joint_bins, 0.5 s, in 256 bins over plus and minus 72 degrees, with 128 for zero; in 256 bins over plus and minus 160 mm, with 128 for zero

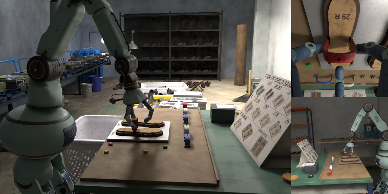R joints 11 21 127 12 16 -84, 417 -74 935, 19 0 -98, 46 88 9, 54, tips 0 -39 140, 33 20 139, -25 15 135. Torso joints 309. Base. Camera 593 -1249 1299, -12 97 -21, 99 12 -1

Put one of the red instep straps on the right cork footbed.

128 131 124 122 134 135 71 128 128 128 128 128 128 128 128 128 128 128 128 128
